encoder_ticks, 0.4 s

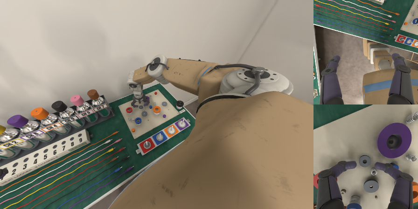R joints 76 19 -128 42 -48 13 -106, 496 -368 14, 9 -8 -99, -63 -77 1, 40, tips 0 -29 131, 0 28 131. L joints 142 25 -98 115 -84 48 -91, 295 183 448, 0 0 -100, 0 -100 0, 126, tips 0 75 146, 0 -74 147. Torso joints 557. Base. Head -49 51. Camera 69 -59 665, 41 -48 -77, -76 -65 0
2916,2269,597,2521,1503,2191,840,40,0,-29,131,0,28,131,3658,2336,937,3355,1095,2589,1014,126,0,75,146,0,-74,147,557,0,0,2048,1487,2624

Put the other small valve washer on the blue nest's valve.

2899,2255,585,2478,1522,2217,820,40,0,-29,131,0,28,131,3658,2336,936,3355,1096,2589,1014,126,0,75,146,0,-74,147,557,0,0,2048,1487,2623
